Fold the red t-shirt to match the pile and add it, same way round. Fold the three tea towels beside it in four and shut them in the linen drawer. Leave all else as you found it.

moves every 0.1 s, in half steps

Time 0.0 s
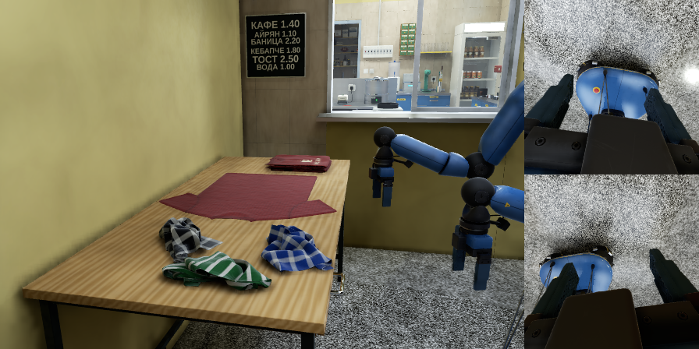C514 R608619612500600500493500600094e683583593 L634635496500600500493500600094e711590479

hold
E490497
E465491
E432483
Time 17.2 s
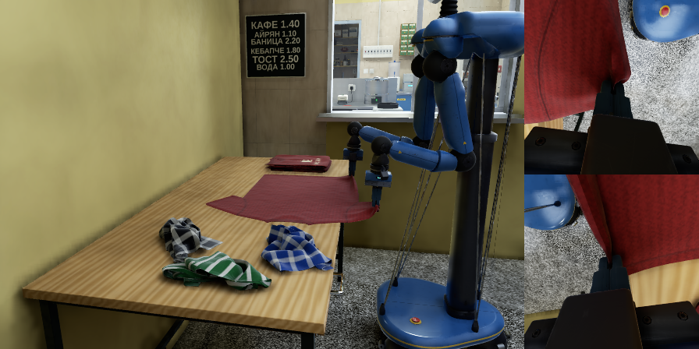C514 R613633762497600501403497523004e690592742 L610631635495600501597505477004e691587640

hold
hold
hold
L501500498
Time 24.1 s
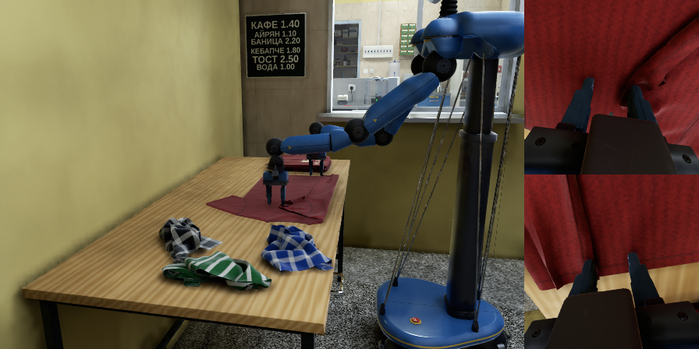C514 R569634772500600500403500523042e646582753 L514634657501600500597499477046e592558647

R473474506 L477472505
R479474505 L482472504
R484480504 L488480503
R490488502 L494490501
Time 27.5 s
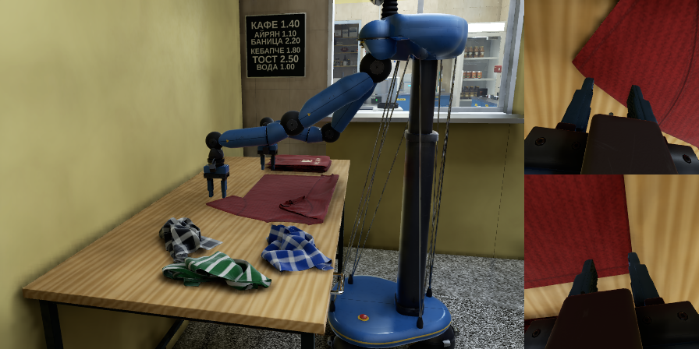C514 R508628782500600500403500523042e585578762 L455628666500600500597500477046e532552656

hold
hold
hold
hold
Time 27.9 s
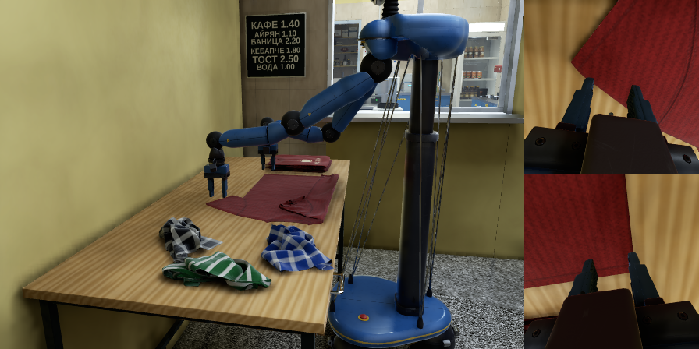C514 R509628782500600500403500523042e585578762 L455628666500600500597500477046e532552656

hold
R500498500 L500498500
Re498510500 Le504516499
Re498520500 Le506530499
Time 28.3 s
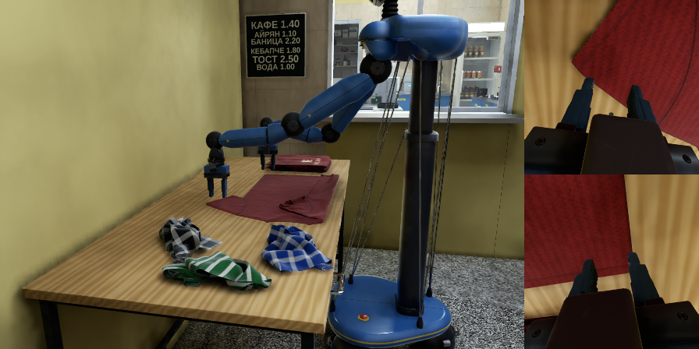C514 R508628782500600500403500523042e585579762 L455628666500600500597500477046e533553656

Re496526501 Le506538499
Re494528501 Le506538499
R500498500e494530501 Le504542499
Re492532502 Le504542499
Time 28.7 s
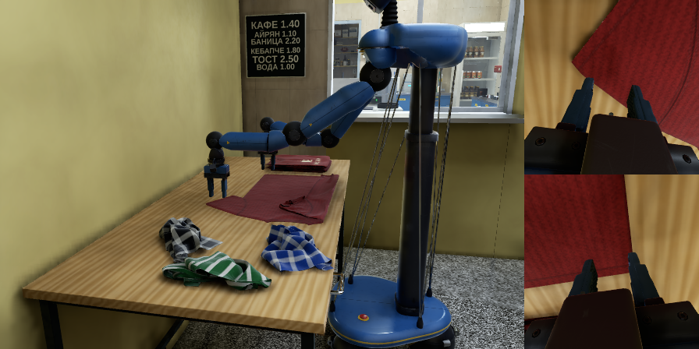C514 R508628782500600500403500523042e584585763 L455628666500600500597500477046e534562656

Re492532502 Le502540500
Re492530502 Le500536500
R500500500e492526502 Le500530500
Re494520501 L500500500e498522500
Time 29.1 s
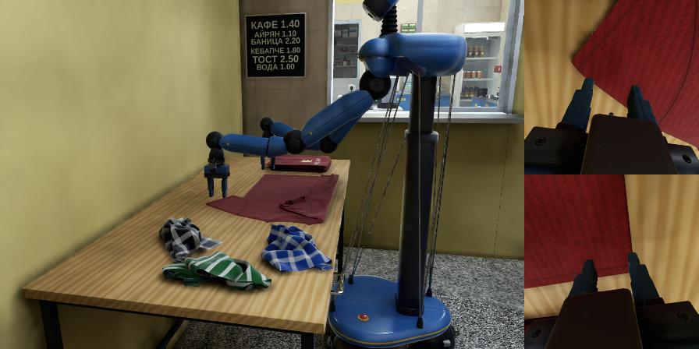C514 R508628782500600500403500523042e583592763 L455628666500600500597500477046e534570656

R500500500 Le498514500
hold
hold
R499506506500500500492 L497506507500500500494
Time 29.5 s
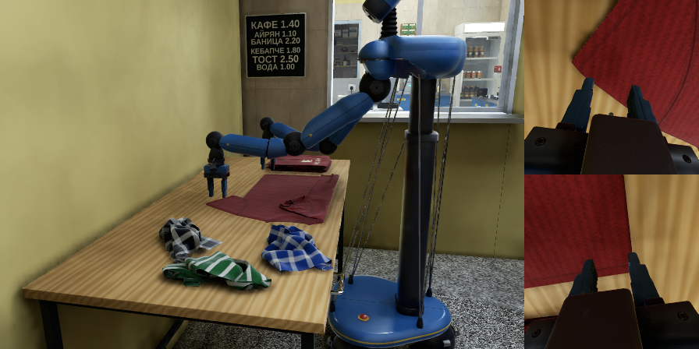C514 R508628782500600500403500523042e582593763 L455628666500600500597500477046e534572656

R499514513 L495514514
R495524522 L490522521
R492530527 L486530526
R495530522 L487528524
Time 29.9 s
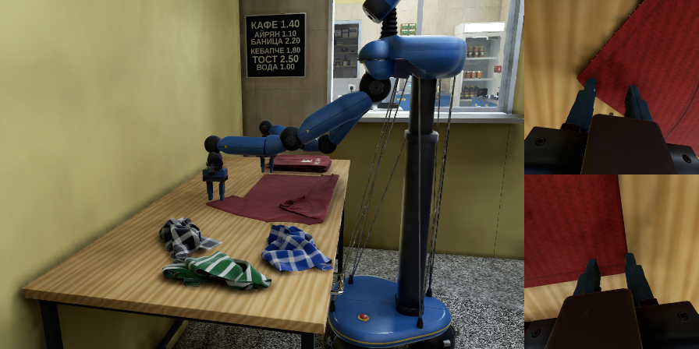C514 R507634787500600500403500523034e582593765 L452634671501600500597499477040e531567658

R497526513 L493524514
R499520506 L497520507500500502500
R499514502 L499514504
R500510502 L500510502
